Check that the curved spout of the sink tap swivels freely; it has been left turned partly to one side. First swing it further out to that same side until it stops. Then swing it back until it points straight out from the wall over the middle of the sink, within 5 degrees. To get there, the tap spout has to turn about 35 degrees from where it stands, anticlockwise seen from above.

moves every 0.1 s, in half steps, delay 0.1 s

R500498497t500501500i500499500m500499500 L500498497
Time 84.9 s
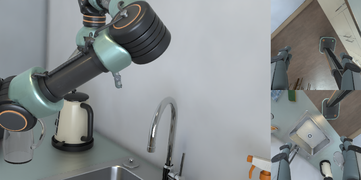C516 R476580542500600500400500501126t500425646i512574647m488574647e504533469 L301602548500600500600500499126t500575645i512426647m488426647e262528481

R505500504500502500500t500509500i500491500m500491500
R515502514503504500500t500512500i500488500m500488500
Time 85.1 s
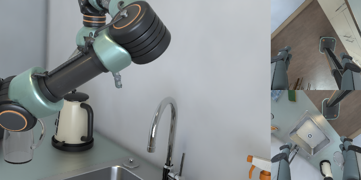C516 R476580542500600500400500502126t500426646i512573647m488573647e504533469 L301602548500600500600500499126t500575645i512426647m488426647e262527481

R529506531506508501500t500511500i500489500m500489500
R549510549510512500500t500508499i500490499m500490499
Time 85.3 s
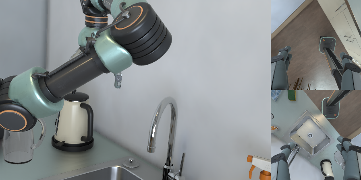C516 R478580544500600501400500503112t500435646i512564647m488564647e505534470 L301602548500600500600500499126t500575645i512426647m488426647e262527481

R563514561510514500500t500507500i500489500m500489500
R573516569512516499500t500506500i500489500m500489500
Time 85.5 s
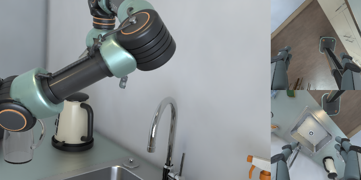C516 R484581551499600505400499508102t500439646i512558647m488558647e508538473 L301602548500600500600500499126t500575645i512426647m488426647e262527481

R577516568512518499500t500506500i500488500m500488500
R580518566514518500500t500507500i500490500m500490500
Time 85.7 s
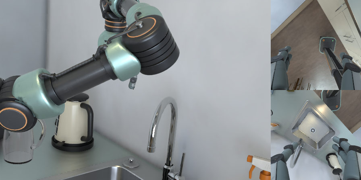C516 R492583558500600508401498514091t500443646i512552647m488552647e510540477 L301602548500600500600500499126t500575645i512426647m488426647e262527481

R581520563514518500500t500507500i500496500m500496500
R583522562514518500500t500508500i500496500m500496500
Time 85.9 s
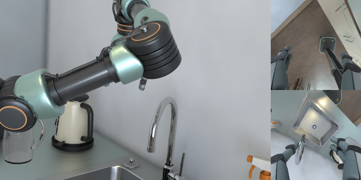C516 R500586565500599513402497520081t500447646i512545647m488545647e512544480 L301602549500600500600500499126t500575645i512426647m488426647e262527481

R583524559513518498500i500500499m500500499
R581528556513518498500t500505500i500492499m500492499
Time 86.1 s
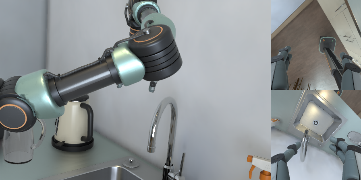C516 R509588572500599517404496527076t500451646i512544647m488544647e513546483 L301602548500600500600500499126t500575645i512426647m488426647e262527481

R577532551513518498500t500501500i500499500m500499500
R566532542512516499500t500503500
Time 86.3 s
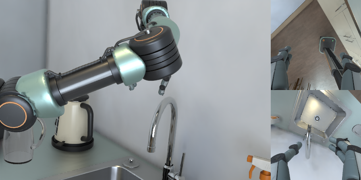C516 R518592578502598521406495533071t500454646i512542646m488542646e514546487 L301602548500600500600500499126t500575645i512426647m488426647e262527481

R551526530510512500500t500510499i500494500m500494500
R535518519507508500500t500502500i500501500m500501500
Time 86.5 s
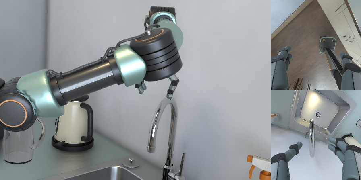C516 R525595583503597525408493538070t500455646i512542647m488542647e514548489 L301602548500600500600500499126t500575645i512426647m488426647e262527481

R519508509
hold
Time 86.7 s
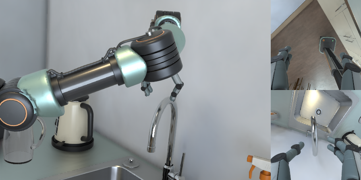C516 R528597585503596526409492540063t500459646i512540646m488540646e515548491 L301602548500600500600500499126t500575645i512426647m488426647e262527481

hold
hold
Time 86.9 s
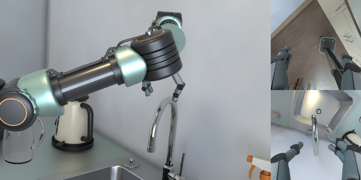C516 R529597585503596527409492540068t500456646i512542646m488542646e514548491 L301602548500600500600500499126t500575645i512426647m488426647e262527481

hold
hold
hold
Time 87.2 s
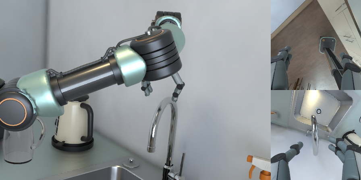C516 R529597585504596527409492540069t500456646i512542646m488542646e514548491 L301602548500600500600500499126t500575645i512426647m488426647e262527481

R497496495
hold
hold
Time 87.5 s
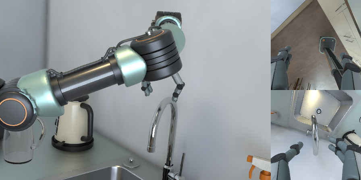C516 R528597585503596527409492540069t500456646i512542646m488542646e515548491 L301602548500600500600500499126t500575645i512426647m488426647e262527481

hold
R500508500t500505500i500495500m500495500
